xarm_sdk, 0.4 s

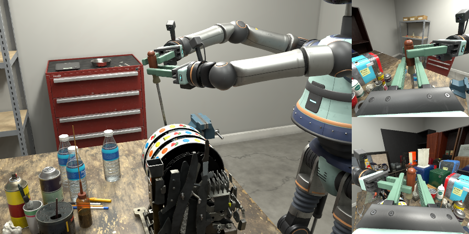R 727 50 1329, 61 79 0, 78 -60 -15, 35. L 722 52 1303, 56 -82 -6, -82 -57 9, 22. Camera 941 1044 1540, -25 -90 -35, -96 28 -2
right.set_servo_cartesian([726.9, 50.3, 1329.0, -90.6, -81.5, -37.1])
right.set_gripper_position(370)
left.set_servo_cartesian([722.4, 52.3, 1303.1, 126.4, -83.8, -2.0])
left.set_gripper_position(232)

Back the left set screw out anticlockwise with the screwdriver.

right.set_servo_cartesian([725.6, 52.4, 1330.5, -104.5, -82.0, -36.4])
left.set_servo_cartesian([719.3, 51.8, 1297.5, 146.7, -84.5, -8.2])
left.set_gripper_position(0)
